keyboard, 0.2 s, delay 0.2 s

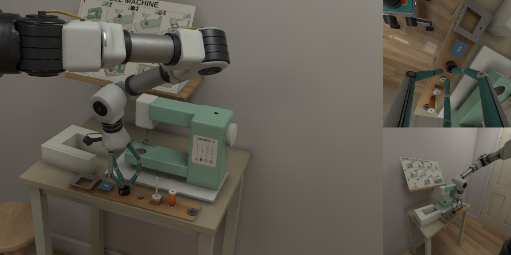R -152 893 1301, 15 98 11, 39 -17 90, 26, tips 0 -18 200, 17 10 200, -17 10 200. Base. Camera 1757, 3 47 88, 100 -6 0

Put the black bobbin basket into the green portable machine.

> x6 thumb 0 -2 1 index 0 0 1 middle 0 0 1
